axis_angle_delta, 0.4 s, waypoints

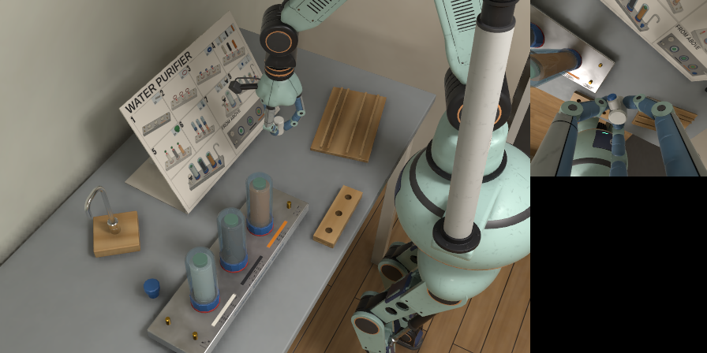R 349 137 209, 1 -1 -100, 7 -100 1, 17, tips 0 -17 145, 14 7 145, -14 8 145. Base. Camera -135 1033 1189, 33 -57 -75, -87 -50 0

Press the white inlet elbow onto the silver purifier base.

position: -3.0 14.4 2.0; rotation: 0.02 0.02 1.00 12.8; gripper: 0.2; thumb: 0.0 1.7 -0.9; index: -2.1 -1.0 -1.3; middle: 2.1 -1.3 -1.4
base: 0.0 0.0 0.0
